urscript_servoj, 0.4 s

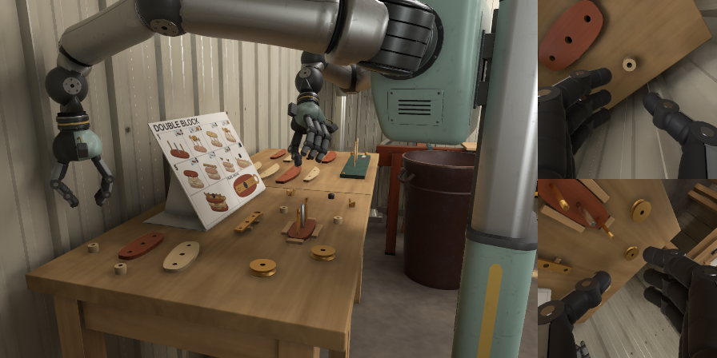R joints 77 33 -77 130 -63 9 32, 311 63 187, -27 59 -76, -83 25 49, 32, tips 0 -26 145, 23 24 147, 0 24 147, -23 24 147. L joints 104 37 -125 53 -75 27 -14, 644 432 124, -2 -4 -100, 50 87 -4, 31, tips 0 25 145, 23 -24 146, 0 -24 146, -23 -24 146. Torso joints 766. Base. Camera -109 886 361, 52 -82 -24, -84 -54 0
servoj([1.3497, 0.5830, -1.3355, 2.2732, -1.1000, 0.1486, 0.5628]) # right
rq_move(190) # right
set_thumb([0.000, -0.026, 0.145]) # right
set_index([0.023, 0.024, 0.147]) # right
set_middle([0.000, 0.024, 0.147]) # right
set_ring([-0.023, 0.024, 0.147]) # right
servoj([1.8148, 0.6513, -2.1837, 0.9314, -1.3084, 0.4681, -0.2426]) # left
rq_move(192) # left
set_thumb([0.000, 0.025, 0.145]) # left
set_index([0.023, -0.024, 0.146]) # left
set_middle([0.000, -0.024, 0.146]) # left
set_ring([-0.023, -0.024, 0.146]) # left
set_torso([0.766])
set_base([0.000, 0.000, 0.0000])

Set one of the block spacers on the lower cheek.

servoj([1.5797, 0.3710, -1.5723, 2.3307, -1.0770, 0.1031, 0.5264]) # right
rq_move(189) # right
servoj([1.8101, 0.6515, -2.1829, 0.9313, -1.3040, 0.4667, -0.2410]) # left
set_torso([0.769])
